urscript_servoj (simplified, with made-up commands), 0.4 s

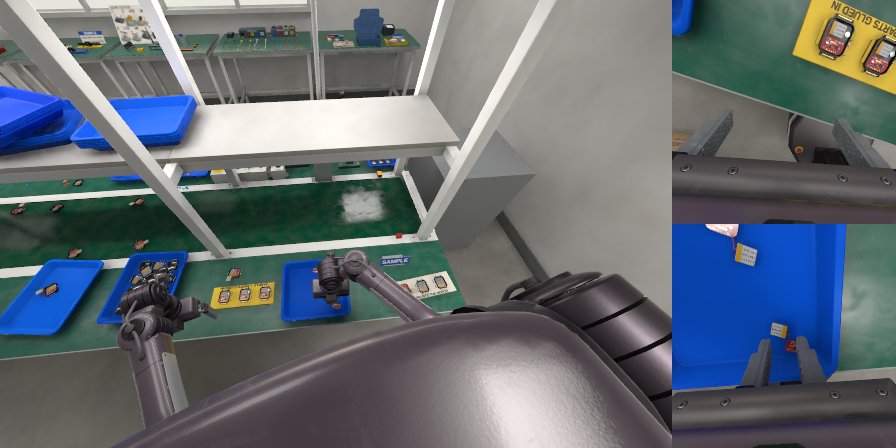R joints -1 11 -24 89 -55 -78 94, 362 -98 52, 0 0 -100, -26 -96 0, 27. L joints -3 -1 18 95 -10 -92 -8, 420 322 107, 0 0 -100, 0 -100 0, 110. Torso joints 874. Base. Camera 123 -25 826, 55 -21 -81, -35 -94 0
right: servoj([-0.0136, 0.2004, -0.4121, 1.5488, -0.9666, -1.3585, 1.6458])
right: rq_move(193)
left: servoj([-0.0570, -0.0239, 0.3121, 1.6658, -0.1808, -1.6038, -0.1325])
left: rq_move(0)
set_torso([0.874])
set_base([0.000, 0.000, 0.0000])

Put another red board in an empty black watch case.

right: servoj([0.1240, 0.2668, -0.5363, 1.4797, -1.1943, -1.2525, 1.3631])
left: servoj([-0.0573, -0.0247, 0.3130, 1.6683, -0.1811, -1.6058, -0.1330])
